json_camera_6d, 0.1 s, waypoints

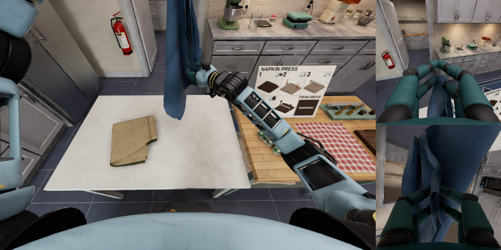R 14 -231 536, -57 -50 65, -77 61 -19, 0, tips 19 -12 128, 19 5 127, -19 8 128, -19 -8 128. L -31 -475 290, 24 -68 69, 97 20 -14, 0, tips 19 4 131, 19 -6 132, -19 -9 130, -19 4 131. Base. Head 0 54. Camera 704, 0 -58 -81
{"right": {"position": [0.014, -0.231, 0.536], "rotation": [0.304, 0.607, 0.735, -0.765, 0.615, -0.191], "gripper": 0.000, "thumb": [0.019, -0.012, 0.128], "index": [0.019, 0.005, 0.127], "middle": [-0.019, 0.008, 0.128], "ring": [-0.019, -0.008, 0.128]}, "left": {"position": [-0.031, -0.475, 0.290], "rotation": [0.043, -0.708, -0.705, 0.969, 0.202, -0.143], "gripper": 0.000, "thumb": [0.019, 0.004, 0.131], "index": [0.019, -0.006, 0.132], "middle": [-0.019, -0.009, 0.130], "ring": [-0.019, 0.004, 0.131]}, "base": [0.000, 0.000, 0.000], "head": [0.000, 0.949]}

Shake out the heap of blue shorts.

{"right": {"position": [0.014, -0.251, 0.508], "rotation": [0.304, 0.607, 0.735, -0.765, 0.615, -0.191], "gripper": 0.000, "thumb": [0.019, 0.006, 0.119], "index": [0.019, -0.020, 0.110], "middle": [-0.019, -0.020, 0.110], "ring": [-0.019, 0.021, 0.109]}, "left": {"position": [-0.031, -0.494, 0.262], "rotation": [0.043, -0.708, -0.705, 0.967, 0.208, -0.150], "gripper": 0.000, "thumb": [0.019, -0.021, 0.114], "index": [0.019, 0.032, 0.102], "middle": [-0.019, 0.024, 0.107], "ring": [-0.019, -0.032, 0.103]}, "base": [0.000, 0.000, 0.000], "head": [-0.002, 0.948]}
